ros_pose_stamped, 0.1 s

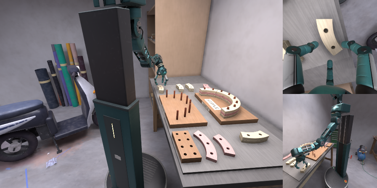R 560 -9 86, 0 0 -100, 38 93 0, 72, tips 0 -44 152, 39 22 152, -38 22 152. Base. Camera -622 -445 573, 79 44 -43, 47 -88 -5
pose: {position: {x: 0.5600, y: -0.0094, z: 0.0857}, orientation: {x: -0.192, y: -0.981, z: -0.001, w: 0.002}}
gripper: {position: 0.0722}
thumb: {thumb_x: 0.0000, thumb_y: -0.0442, thumb_z: 0.1521}
index: {index_x: 0.0386, index_y: 0.0223, index_z: 0.1524}
middle: {middle_x: -0.0384, middle_y: 0.0222, middle_z: 0.1524}
base: {forward: 0.0000, left: 0.0000, turn_left: 0.000}

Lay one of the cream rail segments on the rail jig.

pose: {position: {x: 0.5618, y: -0.0114, z: 0.0718}, orientation: {x: -0.197, y: -0.980, z: -0.001, w: 0.002}}
gripper: {position: 0.0724}
thumb: {thumb_x: 0.0000, thumb_y: -0.0443, thumb_z: 0.1520}
index: {index_x: 0.0389, index_y: 0.0222, index_z: 0.1524}
middle: {middle_x: -0.0386, middle_y: 0.0221, middle_z: 0.1523}
base: {forward: -0.0001, left: 0.0001, turn_left: 0.000}
